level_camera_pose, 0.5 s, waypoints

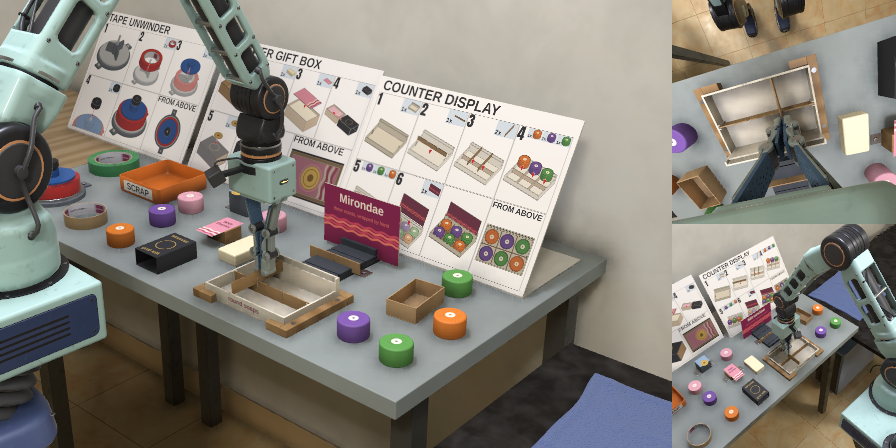R -113 688 1427, 0 100 0, -75 0 66, 1. Base. Camera 739, 0 40 92, 100 0 0
R472672607500600500425500566001 B500500500

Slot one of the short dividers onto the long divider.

R472677606500600500425500566000
